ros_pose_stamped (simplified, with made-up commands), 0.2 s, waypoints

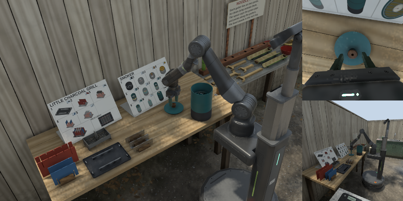R 552 145 61, 0 0 -100, 28 -96 0, 58. Base. Camera -793 1118 1331, 69 -41 -60, -55 -83 -8
pose: {position: {x: 0.5519, y: 0.1446, z: 0.0612}, orientation: {x: -0.990, y: -0.139, z: 0.000, w: 0.002}}
gripper: {position: 0.0581}
base: {forward: 0.0000, left: 0.0000, turn_left: 0.000}

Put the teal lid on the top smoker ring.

pose: {position: {x: 0.5515, y: 0.1449, z: 0.0433}, orientation: {x: -0.990, y: -0.139, z: 0.000, w: 0.002}}
base: {forward: -0.0001, left: 0.0000, turn_left: 0.000}
